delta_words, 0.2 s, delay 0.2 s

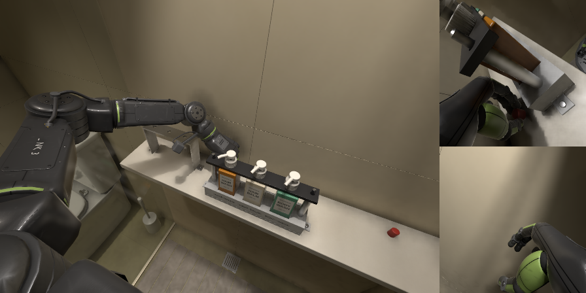R 324 -155 223, 7 96 26, 25 -26 93, 52, tips 15 13 124, 24 81 126, 6 80 125, -10 40 66, -21 39 59. L 21 513 428, 10 98 15, -85 0 52, 13, tips 15 -32 125, 24 -61 126, 6 -59 126, -10 -40 66, -22 -39 60. Base. Head 25 44. Camera 536, 0 69 72, 100 0 0

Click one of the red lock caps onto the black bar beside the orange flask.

R right 0 open 1t500500500m500500500l499500500 L left 1 up 15 near 1 ccw 1 close 13t501488496i499504498m500504497r500500497l501500497 B500500500 E499500
